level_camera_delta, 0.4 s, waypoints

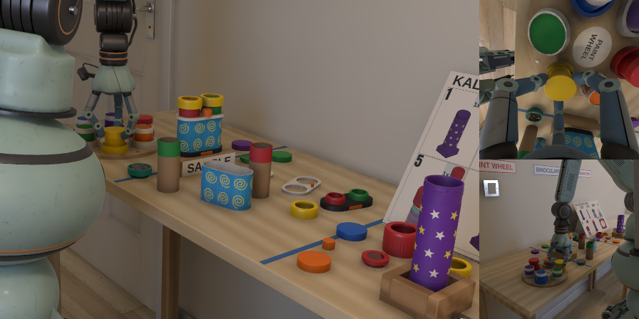R -256 396 1408, 0 100 1, 88 0 48, 44, tips 0 -27 144, 26 16 145, -28 15 145. Base. Camera 451, 2 30 95, 100 -6 0

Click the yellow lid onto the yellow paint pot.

R500489500500500500485t500529485i462478475m539479476 B500500500
